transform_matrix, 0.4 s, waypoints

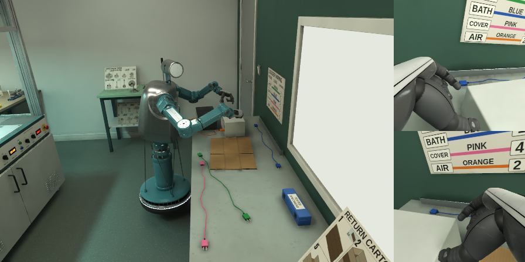R 590 -233 176, -3 76 -65, 100 4 0, 39, tips 15 9 124, 15 84 126, 6 44 74. L 578 110 177, 3 -76 -65, -100 -4 0, 40, tips 15 -9 124, 15 -84 125, 6 -43 75. Base. Camera 326 -2073 867, -1 92 -39, 100 -1 -5
right matrix: -0.024 0.999 -0.025 0.590 0.645 0.035 0.763 -0.233 0.764 0.002 -0.646 0.176; gripper: 0.039; thumb: 0.015 0.009 0.124; index: 0.015 0.084 0.126; middle: 0.006 0.044 0.074
left matrix: 0.024 -0.999 0.029 0.578 -0.646 -0.038 -0.763 0.110 0.763 -0.001 -0.646 0.177; gripper: 0.040; thumb: 0.015 -0.009 0.124; index: 0.015 -0.084 0.125; middle: 0.006 -0.043 0.075
base: 0.000 0.000 0.000

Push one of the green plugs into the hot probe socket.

right matrix: -0.024 0.999 -0.027 0.589 0.645 0.036 0.763 -0.229 0.764 0.001 -0.645 0.118
left matrix: 0.025 -0.999 0.029 0.578 -0.646 -0.038 -0.762 0.100 0.763 0.000 -0.647 0.118; thumb: 0.015 -0.009 0.125
